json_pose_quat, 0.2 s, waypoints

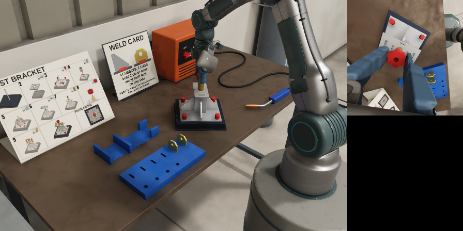R 588 3 1011, 0 -3 -100, -94 33 -1, 39. Base. Camera -409 708 1640, 72 -42 -55, -49 -87 1
{"arm": {"position": [0.588, 0.003, 1.011], "rotation": [0.007, 0.578, -0.816, 0.012], "gripper": 0.039}, "base": [0.000, 0.000, 0.000]}

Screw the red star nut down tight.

{"arm": {"position": [0.593, 0.010, 1.010], "rotation": [0.000, 0.358, -0.934, 0.010], "gripper": 0.001}}
